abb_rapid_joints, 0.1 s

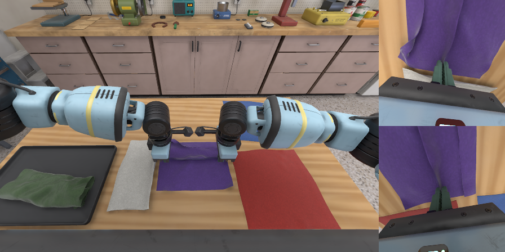R joints 99 33 -92 109 76 -86 -13, 437 -116 873, 0 -1 -100, 100 -1 0, 3. L joints 114 25 -110 106 86 -71 -9, 436 85 874, 0 0 -100, -100 1 0, 3. Torso joints 446. Base. Head 0 49. Camera 168 0 1356, 66 0 -75, 0 -100 0
T_ROB_R: MoveAbsJ [98.9,32.5,-91.8,108.8,76.3,-85.7,-12.6], vmax, fine, tool0;
T_ROB_R: g_MoveTo 2.9;
T_ROB_L: MoveAbsJ [113.9,25.2,-109.9,106.4,86.3,-71.1,-9.2], vmax, fine, tool0;
T_ROB_L: g_MoveTo 3.0;
Set_torso [445.7];
Set_base [0.0,0.0,0.0];
Set_head [-0.1,48.7];

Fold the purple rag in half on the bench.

T_ROB_R: MoveAbsJ [99.4,32.5,-91.6,109.1,76.7,-86.6,-11.8], vmax, fine, tool0;
T_ROB_R: g_MoveTo 5.5;
T_ROB_L: MoveAbsJ [114.2,25.3,-109.5,106.6,86.7,-71.5,-9.3], vmax, fine, tool0;
T_ROB_L: g_MoveTo 5.6;
Set_base [0.0,0.1,0.0];
